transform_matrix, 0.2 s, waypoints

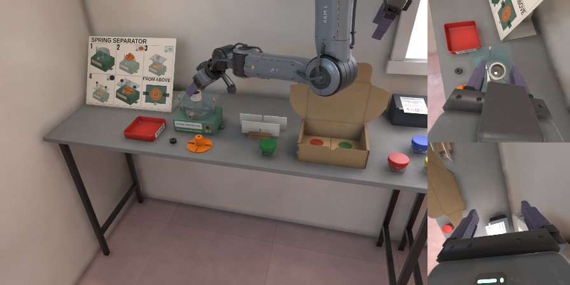R 304 -57 335, 28 20 -94, 89 -43 17, 94. L 362 555 160, 51 50 -70, 70 -72 0, 55. Base. Camera -763 559 697, 82 -4 -57, -9 -99 -7
right matrix: 0.370 0.886 0.280 0.304 0.881 -0.430 0.195 -0.057 0.293 0.175 -0.940 0.335; gripper: 0.094
left matrix: 0.504 0.697 0.510 0.362 0.489 -0.717 0.496 0.555 0.712 -0.001 -0.702 0.160; gripper: 0.055
base: 0.000 0.000 0.000

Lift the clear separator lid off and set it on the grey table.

left matrix: 0.504 0.696 0.510 0.365 0.488 -0.718 0.496 0.559 0.712 -0.001 -0.702 0.144
